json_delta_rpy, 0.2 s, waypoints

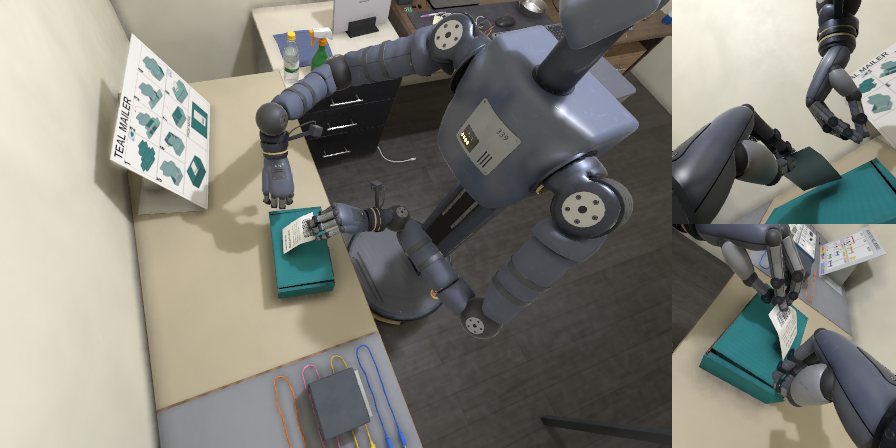R 516 -156 952, 0 0 -100, 25 97 0, 0, tips 15 42 124, 21 52 126, 4 49 125, -13 51 122, -28 53 110. L 484 -52 982, 84 -21 -50, -49 12 -87, 0, tips 15 -39 124, 21 -48 125, 4 -51 125, -12 -47 121, -28 -49 109. Base. Camera 669 267 1747, -28 -35 -90, -90 42 12

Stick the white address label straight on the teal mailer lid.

{"right": {"position": {"x": 0.1, "y": 0.4, "z": 0.2}, "thumb": {"thumb_x": 0.3, "thumb_y": 3.2, "thumb_z": -1.1}, "index": {"index_x": -0.1, "index_y": -2.7, "index_z": -0.9}, "middle": {"middle_x": 0.1, "middle_y": -0.7, "middle_z": -0.3}, "ring": {"ring_x": 0.0, "ring_y": -0.1, "ring_z": 0.0}, "little": {"little_x": 0.1, "little_y": 0.0, "little_z": 0.0}}, "left": {"position": {"x": -0.4, "y": 0.7, "z": -0.8}, "rotation": {"roll": 0.0, "pitch": 0.1, "yaw": -0.2}, "thumb": {"thumb_x": 2.1, "thumb_y": -13.1, "thumb_z": -4.2}, "index": {"index_x": -0.7, "index_y": 5.3, "index_z": -2.1}, "middle": {"middle_x": 0.2, "middle_y": 4.4, "middle_z": -2.4}, "ring": {"ring_x": 0.0, "ring_y": 0.1, "ring_z": 0.0}, "little": {"little_x": 0.1, "little_y": 0.0, "little_z": 0.0}}}
